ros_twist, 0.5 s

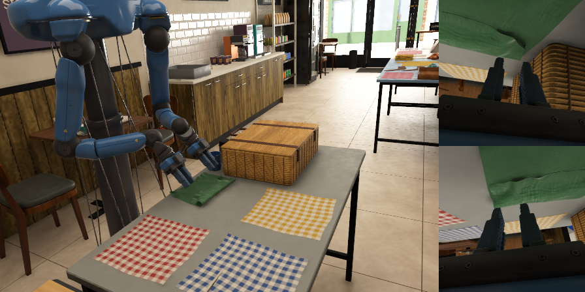R 384 -74 871, 65 3 -76, -5 100 0, 26. L 392 99 873, 65 4 -76, -6 100 1, 26. Base. Camera 1115 -1030 1451, -49 80 -34, 87 49 -7

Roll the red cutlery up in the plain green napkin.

right_twist: {linear: {x: -0.081, y: 0.009, z: 0.009}, angular: {x: -0.02, y: 0.63, z: -0.08}}
right_gripper: {position: 0.030}
left_twist: {linear: {x: -0.073, y: -0.001, z: 0.007}, angular: {x: -0.03, y: 0.63, z: -0.08}}
left_gripper: {position: 0.029}
cmd_vel: {linear: {x: 0.000, y: 0.000}, angular: {z: 0.000}}
